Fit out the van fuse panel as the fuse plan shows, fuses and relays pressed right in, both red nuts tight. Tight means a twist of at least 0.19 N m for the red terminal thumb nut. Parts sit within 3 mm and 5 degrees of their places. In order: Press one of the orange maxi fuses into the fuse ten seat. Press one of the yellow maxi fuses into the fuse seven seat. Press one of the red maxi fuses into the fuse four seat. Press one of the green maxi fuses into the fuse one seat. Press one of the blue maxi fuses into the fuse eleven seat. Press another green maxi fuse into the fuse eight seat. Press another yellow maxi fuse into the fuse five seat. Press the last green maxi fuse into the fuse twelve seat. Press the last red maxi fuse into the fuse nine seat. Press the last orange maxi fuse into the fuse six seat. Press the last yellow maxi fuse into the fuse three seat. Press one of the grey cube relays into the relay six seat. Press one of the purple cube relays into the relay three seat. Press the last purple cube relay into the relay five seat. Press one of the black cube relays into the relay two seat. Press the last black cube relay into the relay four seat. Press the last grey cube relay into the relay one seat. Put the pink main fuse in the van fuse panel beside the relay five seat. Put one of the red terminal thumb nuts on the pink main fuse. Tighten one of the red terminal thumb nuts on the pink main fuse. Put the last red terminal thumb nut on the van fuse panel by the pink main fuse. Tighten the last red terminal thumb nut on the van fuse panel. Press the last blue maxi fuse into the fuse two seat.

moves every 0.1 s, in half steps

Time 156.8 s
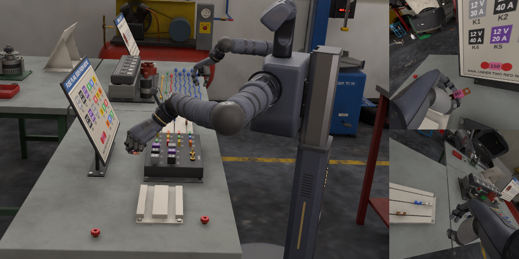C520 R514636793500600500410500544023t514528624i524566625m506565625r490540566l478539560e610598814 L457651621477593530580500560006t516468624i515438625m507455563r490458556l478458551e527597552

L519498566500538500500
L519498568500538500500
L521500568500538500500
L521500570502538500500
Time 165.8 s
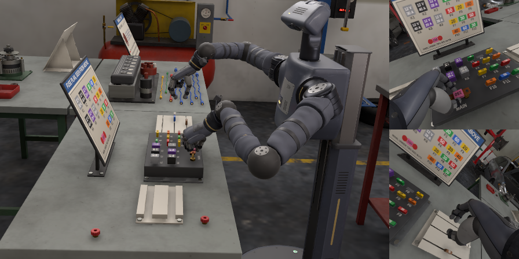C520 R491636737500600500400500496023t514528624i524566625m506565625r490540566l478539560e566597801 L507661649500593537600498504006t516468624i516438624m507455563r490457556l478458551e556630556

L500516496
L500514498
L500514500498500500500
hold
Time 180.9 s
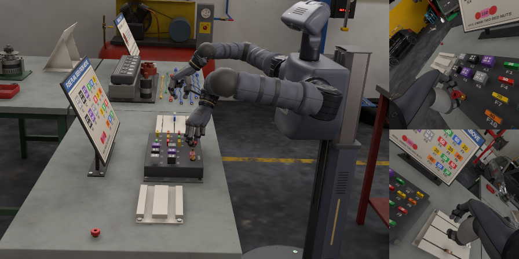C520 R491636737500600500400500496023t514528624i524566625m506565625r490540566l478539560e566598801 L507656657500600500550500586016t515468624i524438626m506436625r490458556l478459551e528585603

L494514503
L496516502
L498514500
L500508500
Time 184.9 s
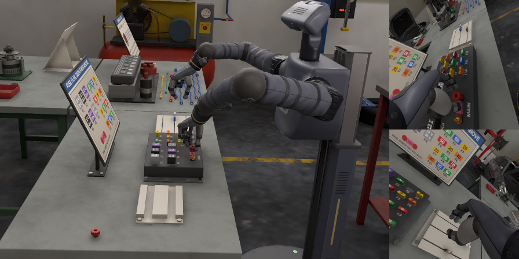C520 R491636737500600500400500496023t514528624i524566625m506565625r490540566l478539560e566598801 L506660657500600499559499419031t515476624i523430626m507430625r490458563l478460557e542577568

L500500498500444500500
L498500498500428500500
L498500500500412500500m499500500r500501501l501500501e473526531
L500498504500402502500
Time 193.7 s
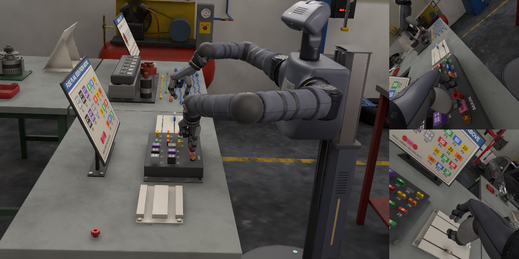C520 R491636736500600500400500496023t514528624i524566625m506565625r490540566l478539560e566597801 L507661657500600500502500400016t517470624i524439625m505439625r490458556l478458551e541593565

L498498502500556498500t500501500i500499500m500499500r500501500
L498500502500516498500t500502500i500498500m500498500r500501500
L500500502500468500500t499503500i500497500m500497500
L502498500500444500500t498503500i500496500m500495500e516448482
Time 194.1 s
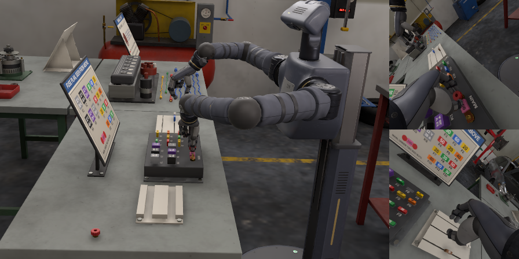C520 R491636737500600500400500496023t514528624i524566625m506565625r490540566l478539560e566597801 L506661657500600500503500400023t517474625i524436626m506436625r490458556l478458551e541597565

L502500498500442500500t498504500i500494500m500494500r500501502l500501503
L500500500500442500500t498502500r500501506
L500500502500444500500m501497500r500501505l501503504e504430516
L502500500500446500500t499499500l501501504
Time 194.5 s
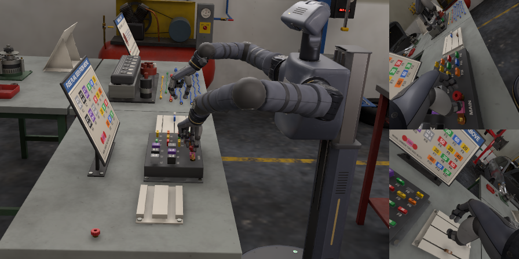C520 R491636737500600500400500496023t514528624i524566625m506565625r490540566l478539560e566597801 L506661657500600500543500410030t515476625i524431625m506431625r491460561l479461555e542582566

L502498500500446498500r500500502l500501504
L502498500500446498500r500500502
L500500500500440500500l500500502e491516507
L498502500500424500500r500500502
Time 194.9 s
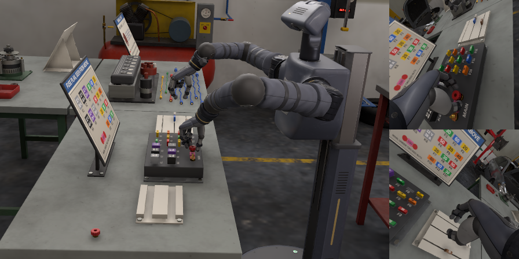C520 R491636736500600500400500496023t514528624i524566625m506565625r490540566l478539560e566597801 L507661656501600500578499437030t515476625i524431625m507430625r491460564l478461559e542581568

L498500502500410500500r500500502
L500498502500400502500e460518562
L500500500498396502500r500500501
L500500500498394500500e457508591
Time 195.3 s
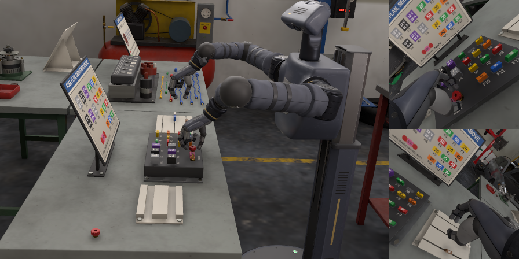C520 R491636737500600500400500496023t514528624i524566625m506565625r490540566l478539560e566597801 L506661657500600501600500506030t515476625i524431625m507430625r491460565l479461559e534585579

L500500500498392498500
L500500502498392498500e467522592
L502502502498394498500t500495500i500505500m500504500
L504502500498394498500t500494500m500505500e484512576
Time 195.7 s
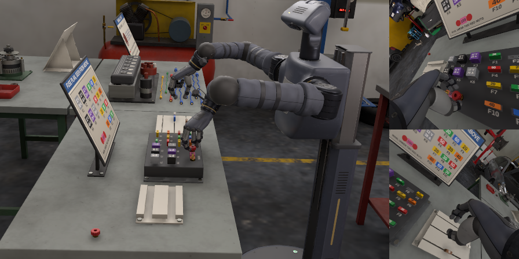C520 R491636737500600500400500496023t514528624i524566625m506565625r490540566l478539560e566597801 L506661657500600501565500576025t515473625i524433626m507432625r491460565l479461559e528590597

L504502500500396498500t500494500i500506500m500505500e492482577
L500498500498412500500t500495500i500506500m500505500e498466562
L500498500500432498500t500499500i500501500m500505500e500476544
L502498500500460498500t501495499i499502499m500502499
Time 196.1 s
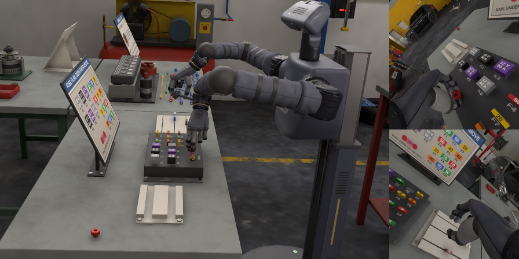C520 R491636737500600500400500496023t514528624i524566625m506565625r490540566l478539560e566597801 L506661657500600500515500599019t514470625i524437626m507436626r491460565l479461559e527585610

Lt502489496i499505498m499505497r499500498l500500498
L502500502t502482494i498508497m499507496r500500497l501500497
Li498508497m499508496
Li498509497m500508497r500500497l501499497
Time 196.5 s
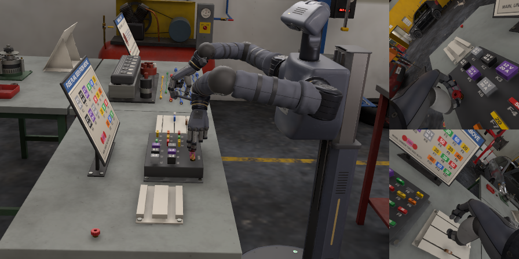C520 R491636737500600500400500496023t514528624i524566625m506565625r490540566l478539560e566598801 L506661657500600500509500600016t515468624i524437625m506437625r491460563l479461556e527586611

Lr500500497
L502498500500514500500l500500498
L500498500500540500500r500500497l500500498
L500498498502568500500
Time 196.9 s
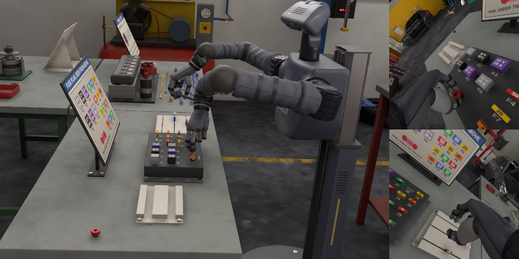C520 R491636737500600500400500496023t514528624i524566625m506565625r490540566l478539560e566597801 L506661657500600500529500596016t515468624i524437625m506437625r491460559l479460553e527584610

L500498498502588500500e510466461
L500498498500600502500r499499498l500499498
L500498500500606502500
L498500500500606500500e523474425
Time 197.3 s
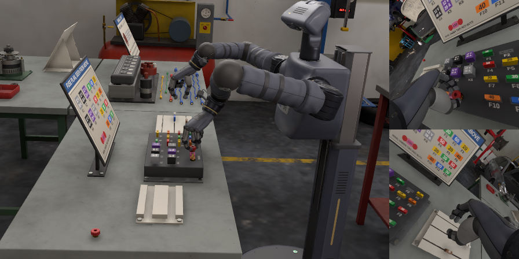C520 R491636737500600500400500496023t514528624i524566625m506565625r490540566l478539560e566597801 L507661657500600500587500549016t515468624i523437625m506437625r490459557l478459552e530578599

L498500500500604500500r500499499l500499499
L498498500500604500500e533484412
L498498500502606500500e539486412
L498498500502606500500i499508498r500498499
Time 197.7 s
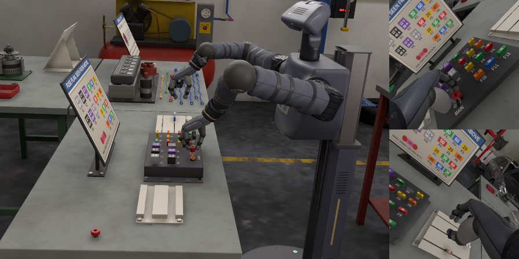C520 R491636736500600500400500496023t514528624i524566625m506565625r490540566l478539560e566597801 L507661657501600499596499473016t515469624i523438625m506437625r490458556l478458551e536574581

L500500500502606500500e537482446
L498498500502586500500
L498498502502554500500
L498498502502532500500
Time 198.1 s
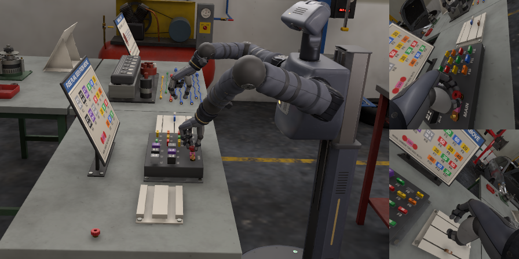C520 R491636737500600500400500496023t514528624i524566625m506565625r490540566l478539560e566597801 L507661656500600500568499426016t515469624i523438625m506438625r490457556l478458551e542569574

L498498502500526500500
L500498502500524500500e503462530
L500498502500524500500
L500500502500524500500t500482494e502464536
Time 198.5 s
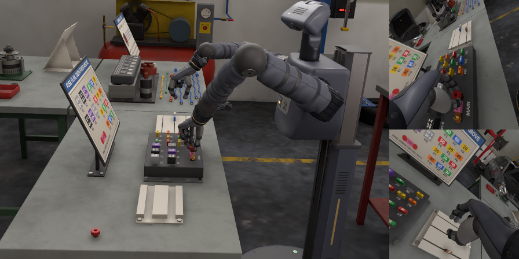C520 R491636736500600500400500496023t514528624i524566625m506565625r490540566l478539560e566597801 L507661656500600500555499416016t516469624i524438625m506438625r490457556l478458551e543561579

L498498504500524502500
L498498504502526500500
L498500504502536498500e493612414
L498498502500548498500i499506498m500504498e494636420
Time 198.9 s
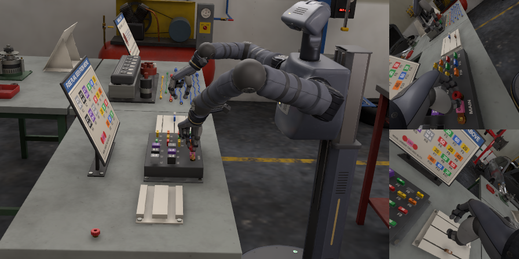C520 R491636736500600500400500496023t514528624i524566625m506565625r490540566l478539560e566597801 L507661657500600500535500406016t515470624i523439625m506439624r490457556l478458551e542571572

L498498500500556500500e495630448
L498498502500558500500t500488497i500504499m500503499e492606479
L500498502502560500500t500498500i500502500m500501500
L500498502502548498500t500501500i500499500m500499500
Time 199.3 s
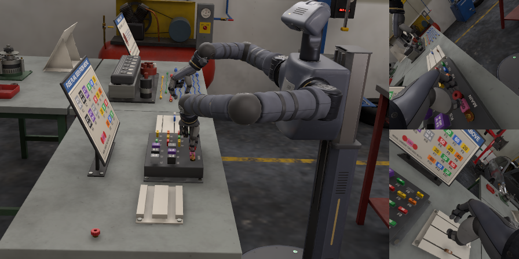C520 R491636736500600500400500496023t514528624i524566625m506565625r490540566l478539560e566598801 L506661656499600500493500400018t516471625i524438626m506438625r490457556l478458551e540594566

L500500502500500498500t499502500i499498500m500498500
L500500502500458500500t499503500i499497500m500496500e511464489
L502500500500446500500t499504499i500494500m500495500r500501501l500500501e512440495
L502500498500446500500m500496500r500502504l500502504
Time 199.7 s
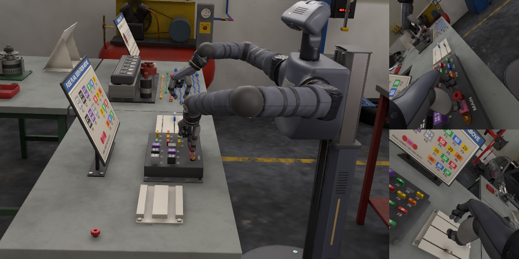C520 R491636736500600500400500496023t514528624i524566625m506565625r490540566l478539560e566597801 L506661657500600500515500401027t515475624i523433626m506433625r490458556l478458551e541588566

L500500500500448500500l500501503
L500498500500450500500t499500500m500498500r500501507l501502505
L502500500500452498500t500499501i500499500r500501505l501500503e502452520
L504500500500452498500r500500504l500500503e501486506
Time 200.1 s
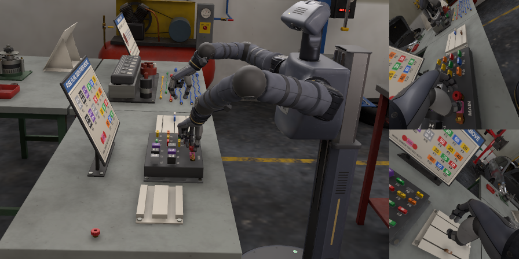C520 R491636737500600500400500496023t514528624i524566625m506565625r490540566l478539560e566597801 L506661657500600500546500411030t515476624i524431626m506431625r490459563l479460556e542575569

L502500500500452500500r500500502l500500502
L498500498500452500500r500500502
L498500500500440500500l500500501
L500500500500420500500l501500501e478530522
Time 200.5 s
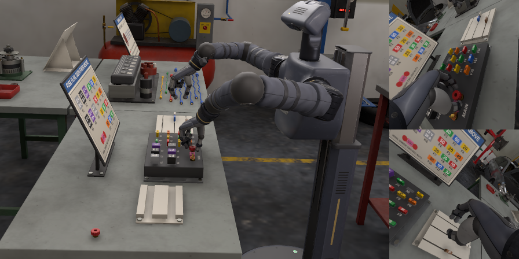C520 R491636736500600500400500496023t514528624i524566625m506565625r490540566l478539560e566597801 L507661656501600500577499436030t515475625i524431626m506431625r490459565l478460558e541579569

L500500502500404500500
L500500502500396500500e457516573
L500500502498394500500l500501501
L500500502498394500500e459510591
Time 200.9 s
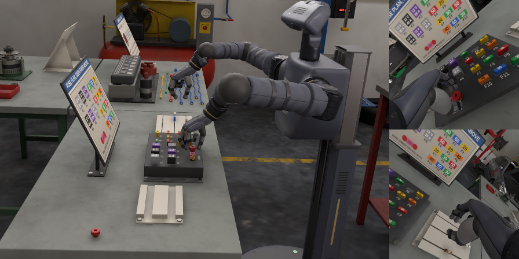C520 R491636737500600500400500496023t514528624i524566625m506565625r490540566l478539560e566597801 L506661657500600501599500515030t515475625i524431626m506431625r490459566l479461559e533584581

L502500500498394500500
L502500500498394498500
L502500500498394498500t500493500i500506500m500504501e478530579
L502502500498394498500e485516570
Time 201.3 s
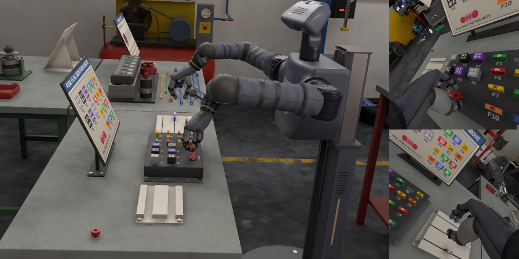C520 R491636737500600500400500496023t514528624i524566625m506565625r490540566l478539560e566597801 L506661657499600501567500575028t515474625i524432626m506431625r490459566l479461560e527589599

L502500502498402498500t500493499i500506500m500505500
L502500502500418498500t500498500i500506500m500506500
L502502500500454498500i500501500m500503500e498512516
L502502498500510498500t501493498i499504498m500503498l500500499
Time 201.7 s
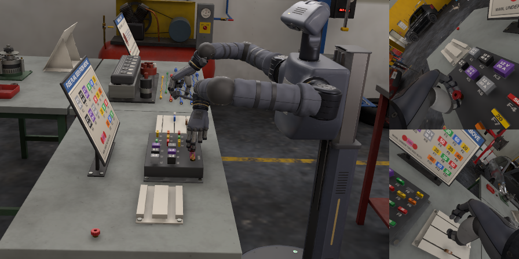C520 R491636736500600500400500496023t514528624i524566625m506565625r490540566l478539560e566597801 L506661657500600500517500599019t514471625i524437626m506436626r490459566l479461560e526593607

L502500500500558500500t502485496i499506498m500505497r500500497l501499498
L500500500500588500500t502480493i499508497m500507496l501500497
L500500500500600500500r500500497l501499497e513462446
L500500498500604500500t501482494i498509497m499508497r500500497
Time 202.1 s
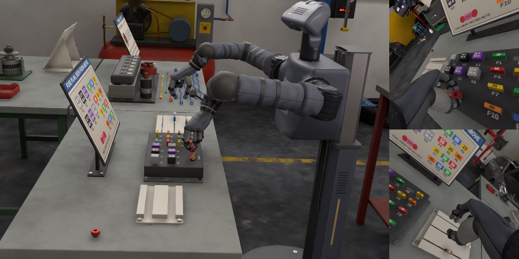C520 R491636737500600500400500496023t514528624i524566625m506565625r490540566l478539560e566598801 L507661657500600500574500568016t515468624i524438625m507436625r490460562l479461556e528587600

L498500498500606500500r500500497l500500498e523470425
L498500498500606500500r500500497l500500498
L498498498502606500500e537482408
L498500498502604500500r500499497l500499498
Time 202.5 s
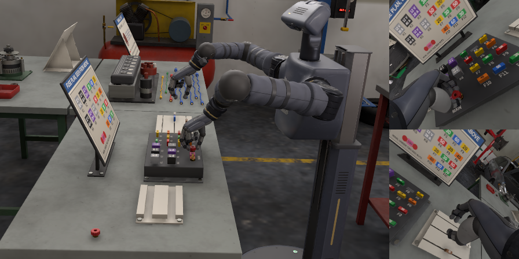C520 R491636737500600500400500496023t514528624i524566625m506565625r490540566l478539560e566597801 L507661657501600500600499494016t515468624i523438625m505437625r490460559l479460554e533582583

L498500498502602500500e544488417
L498500500502600500500
L498500500502592500500t500482494r499499498l500499498e530474463
L498498500502570500500
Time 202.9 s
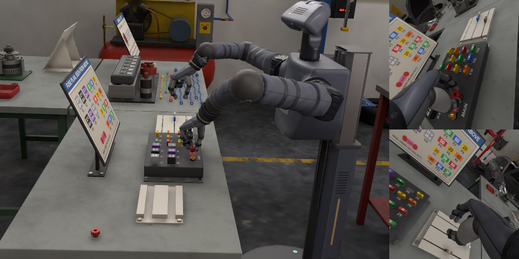C520 R491636736500600500400500496023t514528624i524566625m506565625r490540566l478539560e566597801 L507661656501600499572499431016t515468624i523438625m505437625r490458557l478459552e541578570

L496498500502552500500
L496500500502544500500
L496498500502542502500
L496498502500544502500e499522490
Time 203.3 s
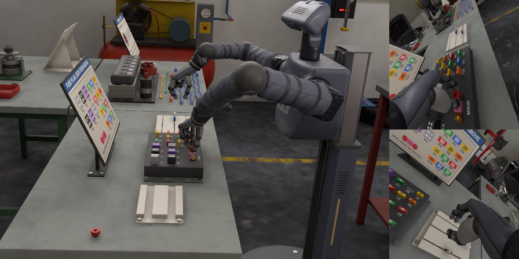C520 R491636737500600500400500496023t514528624i524566625m506565625r490540566l478539560e566597801 L507661656500600500545500411016t515469625i523438625m505437625r490458556l478459551e542573570

L496500502500548500500e497574468
L496498502500550498500e496598464
L496498502502552498500i499507498m501505498r500499500e496598476
L496498502502554500500t500488497i499504499m500503499e491582495
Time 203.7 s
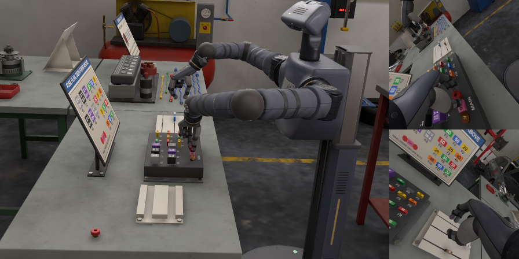C520 R491636736500600500400500496023t514528624i524566625m506565625r490540566l478539560e566597801 L507661656500600500508500400016t515469625i524438625m506437625r490458556l478459551e542590565

L498498502500558500500t500498500i500501500m500501500r500500499
L498500504500542500500t500501500i500499500m499499500r500501500
L498500502500496498500t499502500i500498500m500498500
L500500502500456498500t498503500i500496500m500496500e513468485
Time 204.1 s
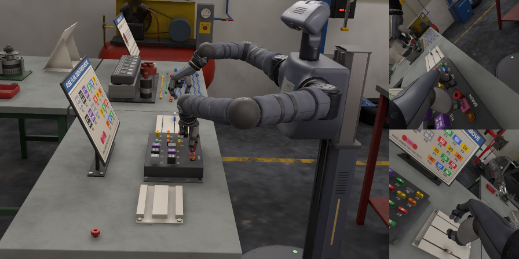C520 R491636737500600500400500496023t514528624i524566625m506565625r490540566l478539560e566597801 L506661657500600500491500400021t516472625i524437625m505437625r490458556l478459551e540597566

L502500500500442500500t499505499i500494500m500494500r500500502l500501501e515444486
L502498500500442500500m500496500r500501504l501502503
L500498500500442500500t500502499l501502505
L500500500500444500500m501499500r500501506e502428522
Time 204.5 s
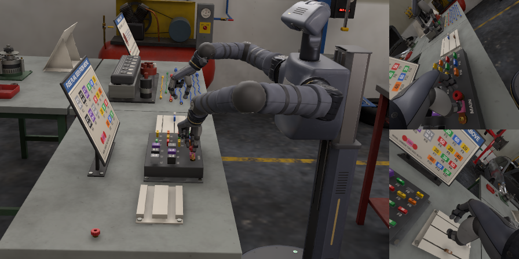C520 R491636737500600500400500496023t514528624i524566625m506565625r490540566l478539560e566598801 L506661657500600499538500408030t515477624i524431625m506431625r490460560l479461555e542585565

L502500500500446498500t500499500
L502500500500448498500r500500504l500500502
L502500500500448500500r500500502
L500500500500438500500r500500502l500500502
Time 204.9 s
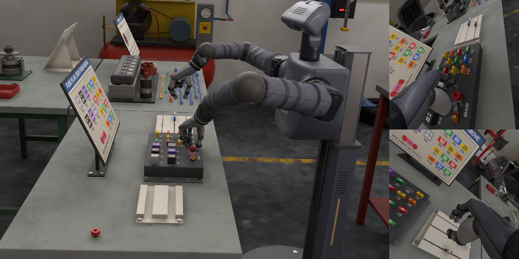C520 R491636737500600500400500496023t514528624i524566625m506565625r490540566l478539560e566597801 L507661656501600499571499430030t515476624i524431625m507431625r490460565l479461557e542579568

L498500500500420500500
L498500502500406502500l500500502e466522544
L500500502500398502500
L500498502500394500500e456512585
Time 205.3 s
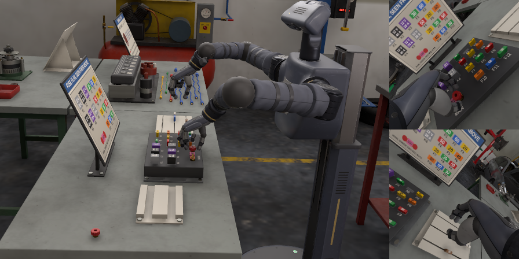C520 R491636737500600500400500496023t514528624i524566625m506565625r490540566l478539560e566597801 L507661657500600501600500493030t515476624i524431625m507431625r490460566l478461559e536585575

L500500500498392498500
L500500500498394500500e463516594
L502502502498394500500
L502500502498394498500t500495500i500505500m500504500e476532583
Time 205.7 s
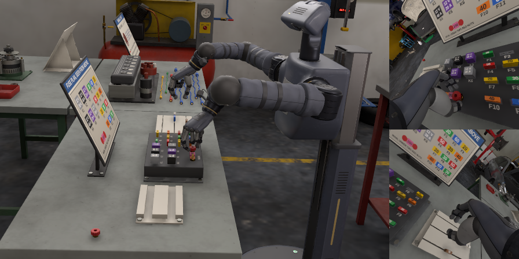C520 R491636737500600500400500496023t514528624i524566625m506565625r490540566l478539560e566597801 L506661657499600501581500558030t515476624i524431625m507431625r490460566l478461559e528589594

L504502500498394496500e486502576
L502502500500400498500i500505500m500504500e493476573
L500500502500416498500t500496500i500505500m500504500e500466558
L500498500500440498500t500496500i500505500m500504500
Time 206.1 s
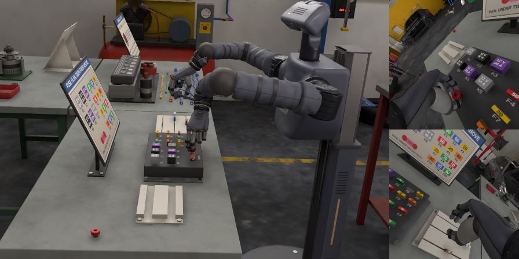C520 R491636737500600500400500496023t514528624i524566625m506565625r490540566l478539560e566598801 L506661657500600500517500599020t515470624i524437626m507435625r490460566l478461559e527586609

L502498500500470500500t500496500i499500500m499500500e500496516
Lt501496499i499503499m500503499
Lt502490497i499506498m500506498r500499498l501499498
Lt502484495i499510497m500509497r500500497
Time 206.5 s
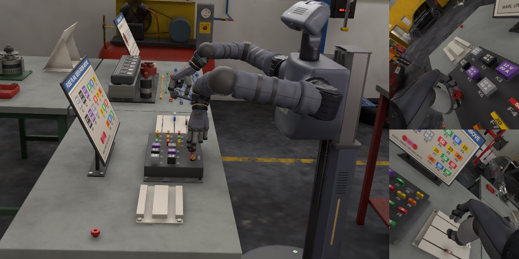C520 R491636737500600500400500496023t514528624i524566625m506565625r490540566l478539560e566597801 L506661657499600500509500600017t515469624i524437626m507436625r490459565l479460558e527586610

L502500500500510498500l501499497
L500500500500534498500t501484495i498511497m499509497r500500497
L500498500500562500500r500500497l500500498
L502498500500586502500r500500497l500500498e509470467
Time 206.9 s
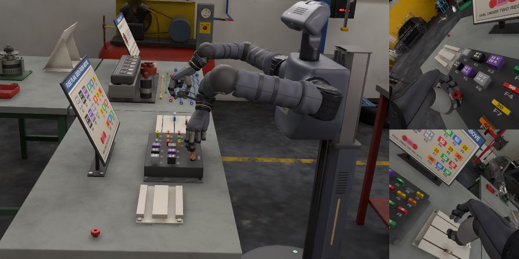C520 R491636737500600500400500496023t514528624i524566625m506565625r490540566l478539560e566597801 L506661657500600500533500594016t515469624i524438626m506437625r490460562l479460556e527584608

L500500500500600502500t501483495r500500497l500500498
L500500500500604500500e516468440
L500500500500604500500i498509497r500499497l500499498
L500500500500604500500e526478419
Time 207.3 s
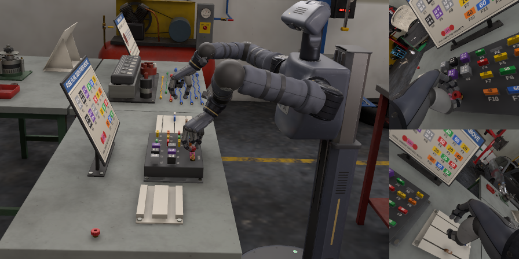C520 R491636737500600500400500496023t514528624i524566625m506565625r490540566l478539560e566597801 L507661657500600500594500535016t515469624i524439626m506438625r490459558l479459553e530577596

L500500498502606500500e535478412
L500500500502606500500t500483494m500507497r500499499l500499498
L500500500500604500500
L500500500500606500500e538482440
